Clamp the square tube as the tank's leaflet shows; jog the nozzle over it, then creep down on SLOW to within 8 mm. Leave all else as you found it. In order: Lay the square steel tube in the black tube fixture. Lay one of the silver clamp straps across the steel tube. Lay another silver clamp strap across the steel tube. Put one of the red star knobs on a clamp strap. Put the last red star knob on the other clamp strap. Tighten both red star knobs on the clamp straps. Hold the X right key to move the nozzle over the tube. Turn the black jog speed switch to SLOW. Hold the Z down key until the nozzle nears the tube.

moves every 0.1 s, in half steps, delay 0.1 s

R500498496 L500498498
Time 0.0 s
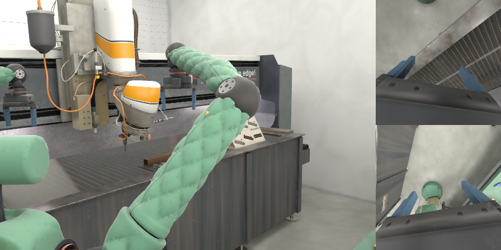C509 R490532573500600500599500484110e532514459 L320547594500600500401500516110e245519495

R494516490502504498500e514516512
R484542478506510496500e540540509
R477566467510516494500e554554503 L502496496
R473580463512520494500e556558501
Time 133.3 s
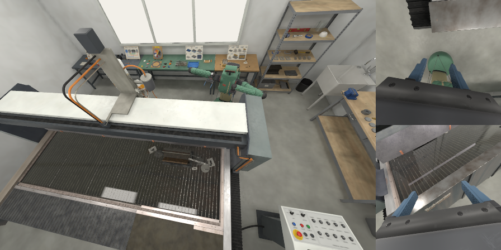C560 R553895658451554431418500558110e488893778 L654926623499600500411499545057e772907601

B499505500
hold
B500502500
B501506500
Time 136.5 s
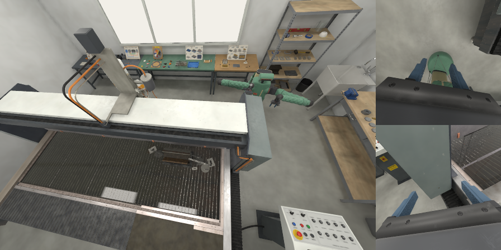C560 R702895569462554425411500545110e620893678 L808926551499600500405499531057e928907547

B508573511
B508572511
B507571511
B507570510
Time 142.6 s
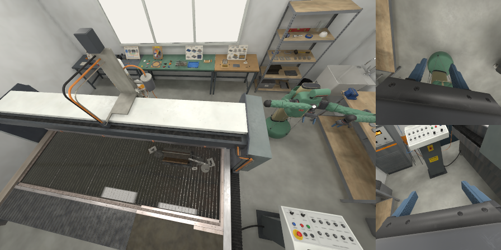C560 R865895450475554420405500530110e768893545 L972926448499600500401499516057e999907463

B538502499
B539503499
B540503499
B541502499
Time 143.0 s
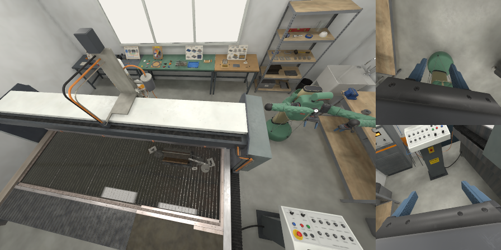C560 R863895433474554420405500530110e766893528 L971926431499600500401499516057e999907445

B542503500
B542503500
B543503499
B544503499
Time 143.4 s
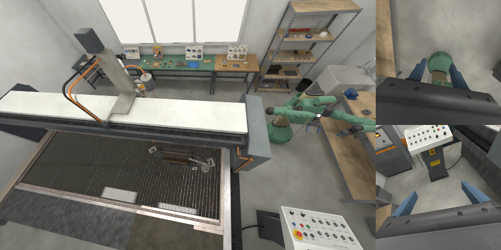C560 R862895415474554420405500531110e764893510 L969926412499600500401499516057e999907427

B544503499
B545503499
B544502499
B545502499
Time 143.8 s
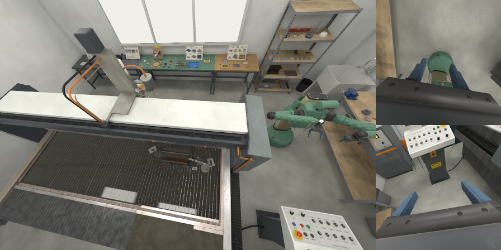C560 R859895396474554420405500531110e762893491 L967926393499600500401499516057e999907407

B545503499
B545503499
B545503499
B546503499
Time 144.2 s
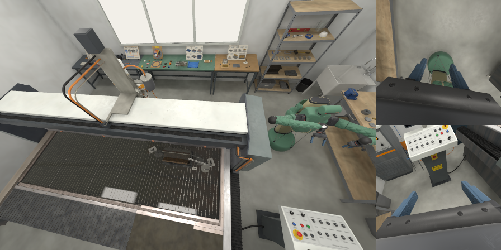C560 R857895376474554420405500531110e760893471 L964926373499600500401499517057e999907386

B546503499
B546503499
B546503499
B546503499
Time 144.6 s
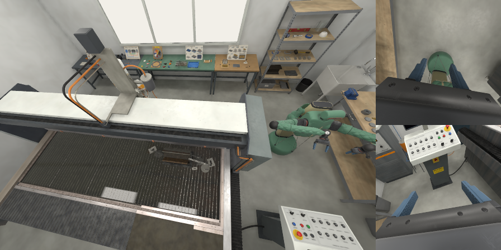C560 R855895356473554420405500531110e758893452 L962926353499600500401499517057e999907366

B546503499
B544503499
B545503500
B543503500
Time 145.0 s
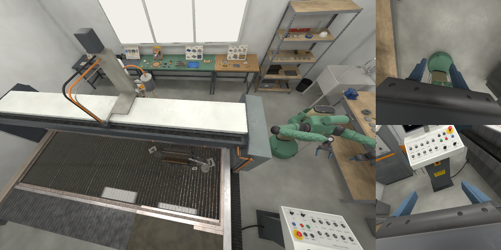C560 R853895336473554420405500532110e756893432 L960926333499600500401499517057e999907346

B543503499
B543503499
B542503499
B541502499
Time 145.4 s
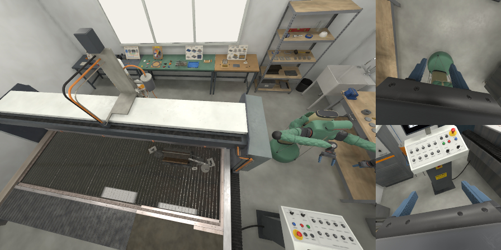C560 R850895318473554420405500532110e755893414 L958926314499600500402499517057e999907326

B541502499
B539503499
B538503499
B537502499
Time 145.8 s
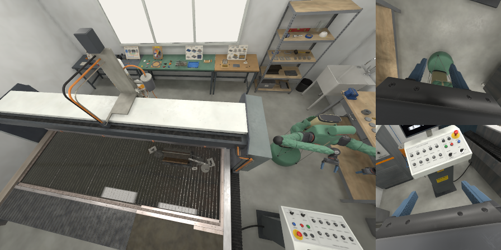C560 R848895301473554420405500532110e753893397 L955926296499600500402499518057e999907308

B536502500
B536502500
B535502499
B533502499
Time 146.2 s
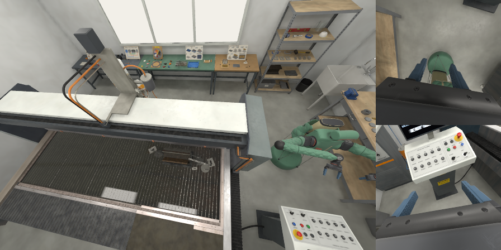C560 R846895285473554420405500532110e751893382 L953926281499600500402499518057e999907293

B533502499
B531502499
B529502500
B528502500
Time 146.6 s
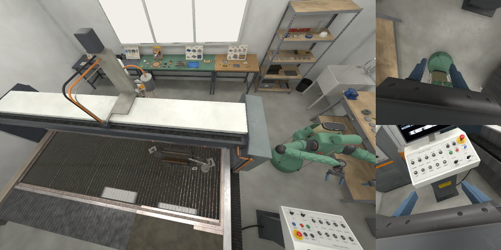C560 R844895272473554420405500533110e749893368 L952926267499600500402499518057e999907279

B527502499
B525502499
B523502500
B522501500
